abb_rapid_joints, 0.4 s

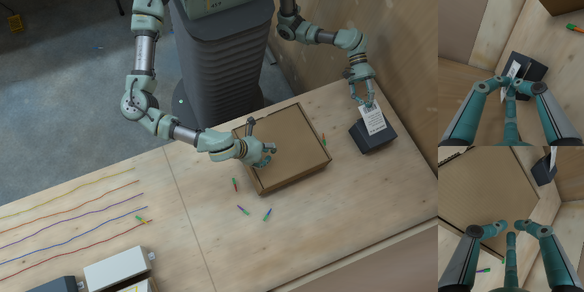R joints 68 32 -67 82 118 -76 39, 587 -51 171, 9 67 -73, 91 25 34, 15, tips 0 -16 147, 13 8 147, -13 8 147. L joints 4 9 31 112 69 -72 42, 538 376 115, 93 -16 -32, -31 -83 -48, 0, tips 0 5 146, 7 -5 146, -5 -4 145. Torso joints 426. Base. Camera 860 -333 1243, -31 12 -94, 37 93 0
T_ROB_R: MoveAbsJ [67.8,31.7,-66.6,81.8,118.2,-75.8,39.1], vmax, fine, tool0;
T_ROB_R: g_MoveTo 14.9;
T_ROB_R: Set_thumb [0.0,-15.7,146.8];
T_ROB_R: Set_index [13.0,7.5,146.7];
T_ROB_R: Set_middle [-13.4,8.1,146.7];
T_ROB_L: MoveAbsJ [4.3,8.8,31.4,112.4,68.9,-72.4,42.0], vmax, fine, tool0;
T_ROB_L: g_MoveTo 0.0;
T_ROB_L: Set_thumb [0.0,5.0,146.1];
T_ROB_L: Set_index [6.7,-4.9,145.6];
T_ROB_L: Set_middle [-5.5,-3.5,145.5];
Set_torso [426.3];
Set_base [0.0,0.0,0.0];

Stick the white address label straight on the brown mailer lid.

T_ROB_R: MoveAbsJ [67.8,31.7,-66.6,81.7,118.3,-75.9,39.1], vmax, fine, tool0;
T_ROB_R: g_MoveTo 15.1;
T_ROB_R: Set_index [13.4,8.0,146.1];
T_ROB_R: Set_middle [-13.5,7.6,145.9];
T_ROB_L: MoveAbsJ [9.1,1.1,22.0,125.8,55.7,-87.9,62.4], vmax, fine, tool0;
T_ROB_L: g_MoveTo 16.5;
T_ROB_L: Set_thumb [0.0,-13.3,134.7];
T_ROB_L: Set_index [-15.7,9.0,128.8];
T_ROB_L: Set_middle [15.0,9.2,129.0];
Set_base [-0.1,-0.1,0.0];
